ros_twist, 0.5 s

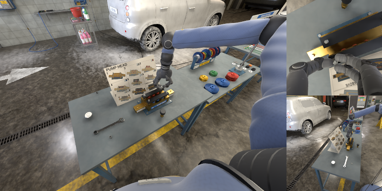R 725 -337 104, 1 0 -100, 17 99 0, 3, tips 0 -15 158, 15 11 160, -15 11 160. Base. Head -15 46. Camera 134 -28 696, 67 -18 -72, -26 -97 0

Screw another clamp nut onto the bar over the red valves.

twist: {linear: {x: -0.003, y: 0.002, z: -0.001}, angular: {x: 0.01, y: 0.00, z: -1.83}}
gripper: {position: 0.000}
thumb: {thumb_x: 0.000, thumb_y: 0.000, thumb_z: 0.000}
index: {index_x: 0.000, index_y: 0.000, index_z: 0.000}
middle: {middle_x: 0.000, middle_y: 0.000, middle_z: 0.000}
cmd_vel: {linear: {x: 0.000, y: 0.000}, angular: {z: 0.000}}
head: {pan: 0.00, tilt: 0.00}
